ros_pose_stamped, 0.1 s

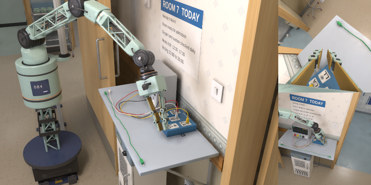R 1066 555 102, 52 8 -85, -65 -61 -45, 21. Camera 2124 82 883, -84 28 -46, 33 94 -2
pose: {position: {x: 1.0657, y: 0.5551, z: 0.1021}, orientation: {x: -0.869, y: 0.413, z: -0.227, w: 0.153}}
gripper: {position: 0.0209}

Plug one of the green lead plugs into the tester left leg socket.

pose: {position: {x: 1.0784, y: 0.5306, z: 0.0981}, orientation: {x: -0.882, y: 0.343, z: -0.299, w: 0.121}}
